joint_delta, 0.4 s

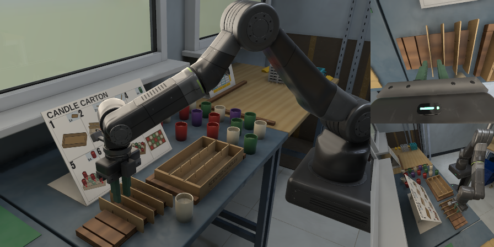R joints -54 59 57 0 63 55, 491 484 95, 0 0 -100, -1 -100 0, 24. Torso joints 482. Base. Camera -53 966 625, 53 -74 -41, -81 -58 1

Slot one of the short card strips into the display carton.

R498505487500509489500 B500500500
